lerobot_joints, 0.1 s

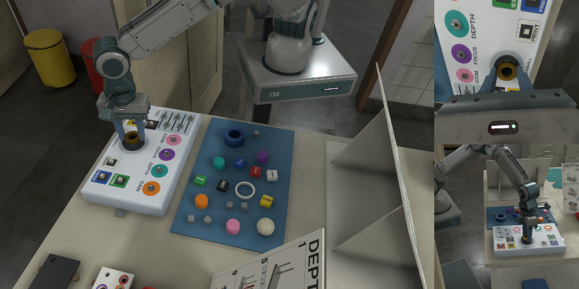R joints 36 49 -40 83 34 61 -72, 357 -512 65, 0 0 -100, -19 -98 0, 40. Torso joints 480. Camera 959 -401 645, -67 12 -73, 17 99 1
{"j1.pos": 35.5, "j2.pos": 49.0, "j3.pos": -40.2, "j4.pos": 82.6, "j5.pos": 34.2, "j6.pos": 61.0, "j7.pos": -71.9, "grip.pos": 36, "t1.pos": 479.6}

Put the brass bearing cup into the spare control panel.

{"j1.pos": 35.6, "j2.pos": 49.0, "j3.pos": -40.2, "j4.pos": 82.6, "j5.pos": 34.2, "j6.pos": 61.0, "j7.pos": -71.9, "grip.pos": 47, "t1.pos": 479.6}
